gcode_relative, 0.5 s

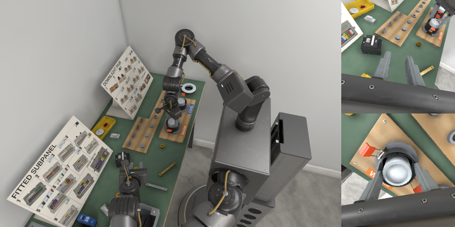R 396 -222 60, 0 0 -100, 83 -56 0, 64. L 450 146 160, 30 -78 -54, -93 -36 0, 30. Base. Camera 148 536 1024, 21 -63 -75, -95 -30 -2

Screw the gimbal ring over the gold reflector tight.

T1 G91 G1 X0.0 Y-0.5 Z-0.2 A0.1 B0.0 C59.7 S64.0
